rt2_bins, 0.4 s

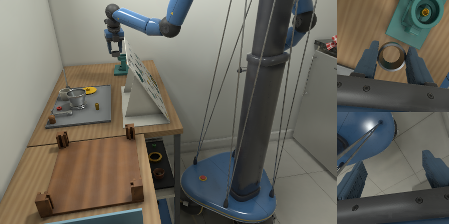R 143 -215 739, 10 0 -99, 76 -64 8, 94. L 530 468 1010, 31 -4 -95, -10 -99 1, 47. Base. Camera -874 897 1420, 77 -41 -49, -48 -88 -2

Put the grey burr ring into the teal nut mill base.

0 128 128 128 128 128 128 0 181 87 125 129 127 136 155 128 128 128
